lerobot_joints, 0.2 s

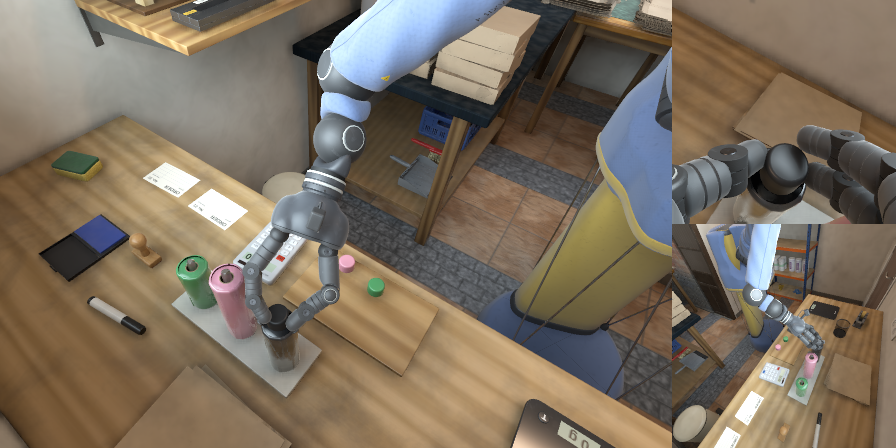R joints 141 28 111 111 69 -13 -150, 596 -833 1083, 80 -9 -60, 7 -97 22, 24, tips 0 -24 176, 15 19 176, -15 26 178. Torso joints 658. Base. Camera 817 -704 1572, -63 -16 -76, -28 96 4
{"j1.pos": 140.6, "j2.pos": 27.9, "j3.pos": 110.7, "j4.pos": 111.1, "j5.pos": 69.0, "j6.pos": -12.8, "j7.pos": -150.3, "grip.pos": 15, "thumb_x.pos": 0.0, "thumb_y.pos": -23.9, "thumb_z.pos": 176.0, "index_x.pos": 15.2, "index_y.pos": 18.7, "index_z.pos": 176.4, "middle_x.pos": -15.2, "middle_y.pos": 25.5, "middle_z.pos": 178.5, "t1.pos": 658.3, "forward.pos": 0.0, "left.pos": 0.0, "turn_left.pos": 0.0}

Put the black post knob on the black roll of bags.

{"j1.pos": 140.5, "j2.pos": 27.9, "j3.pos": 110.7, "j4.pos": 111.1, "j5.pos": 69.0, "j6.pos": -12.8, "j7.pos": -150.2, "grip.pos": 6, "thumb_x.pos": 0.0, "thumb_y.pos": -19.9, "thumb_z.pos": 175.0, "index_x.pos": 15.2, "index_y.pos": 18.6, "index_z.pos": 176.5, "middle_x.pos": -15.2, "middle_y.pos": 18.5, "middle_z.pos": 176.5, "t1.pos": 658.3, "forward.pos": 0.0, "left.pos": 0.0, "turn_left.pos": 0.0}
